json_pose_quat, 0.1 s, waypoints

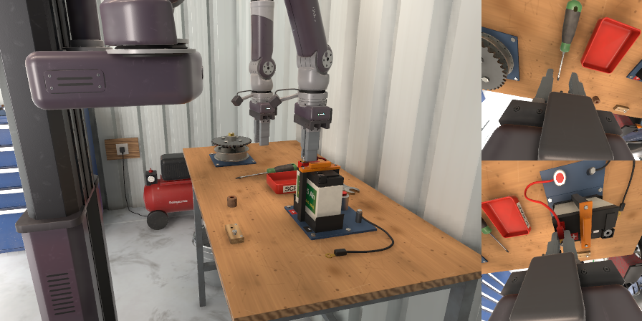R 410 -12 154, -1 0 -100, 0 -100 0, 11. L 376 264 124, 0 0 -100, 8 -100 0, 34. Base. Camera 63 -733 395, 23 92 -31, 97 -24 -1
{"right": {"position": [0.410, -0.012, 0.154], "rotation": [0.002, 1.000, 0.000, -0.003], "gripper": 0.011}, "left": {"position": [0.376, 0.264, 0.124], "rotation": [0.000, 0.999, 0.039, -0.001], "gripper": 0.034}, "base": [0.000, 0.000, 0.000]}

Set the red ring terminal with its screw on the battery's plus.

{"right": {"position": [0.411, -0.014, 0.154], "rotation": [0.007, 1.000, 0.000, -0.001], "gripper": 0.007}, "left": {"position": [0.376, 0.265, 0.124], "rotation": [-0.001, 0.999, 0.037, -0.001]}, "base": [0.000, -0.001, -0.001]}
